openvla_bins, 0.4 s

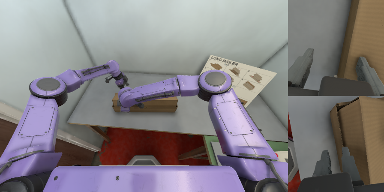R -130 75 636, -26 33 91, 1 -94 34, 23. L -137 -60 763, 31 57 76, 0 80 -60, 79. Base. Head 0 53. Camera 687, 0 -61 -80

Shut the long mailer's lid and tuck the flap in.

128 96 165 128 128 128 54 128 130 129 128 128 128 217 128 128 128 128 128
